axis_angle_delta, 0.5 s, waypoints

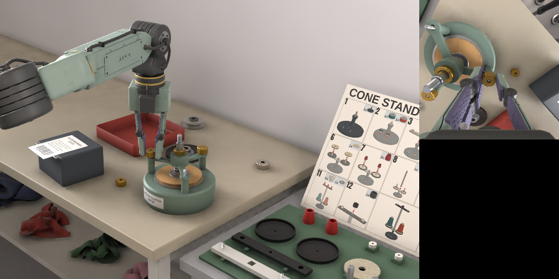R 499 -258 914, 0 0 -100, -63 78 0, 23. Base. Camera -433 -1293 1571, 67 62 -42, 69 -73 2

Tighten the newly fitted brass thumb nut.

rotation: 0.00 0.00 1.00 30.0; gripper: 3.5
base: 0.0 0.0 0.0
